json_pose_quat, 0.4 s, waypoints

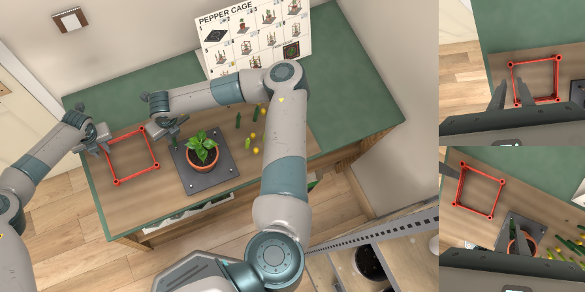R 565 -246 155, 0 0 -100, 9 -100 0, 15. L 676 -22 85, 0 0 -100, -15 -99 0, 30. Base. Camera 114 -140 1428, 26 -16 -95, -54 -84 0
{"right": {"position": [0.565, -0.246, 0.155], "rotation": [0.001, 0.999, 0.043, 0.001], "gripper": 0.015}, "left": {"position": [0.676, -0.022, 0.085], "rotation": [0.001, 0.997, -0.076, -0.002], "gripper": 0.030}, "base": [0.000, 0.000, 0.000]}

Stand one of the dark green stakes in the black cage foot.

{"right": {"gripper": 0.000}, "left": {"position": [0.677, -0.022, 0.083], "rotation": [0.000, 0.997, -0.075, 0.000]}}
